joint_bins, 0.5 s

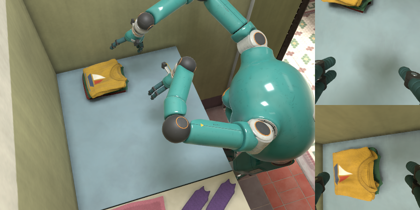R joints 141 64 -106 89 -88 71 31, 657 -216 210, 47 -13 -87, -83 -41 -38, 121, tips 0 -69 146, 12 68 147, -12 68 147. L joints 134 49 -82 119 -93 81 -36, 456 -7 179, 43 -9 -90, -68 -69 -26, 99, tips 0 59 146, 12 -58 147, -12 -58 147. Torso joints 397. Base. Camera 345 819 1340, 9 -54 -84, -99 -14 -2

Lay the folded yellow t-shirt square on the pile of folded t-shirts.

done
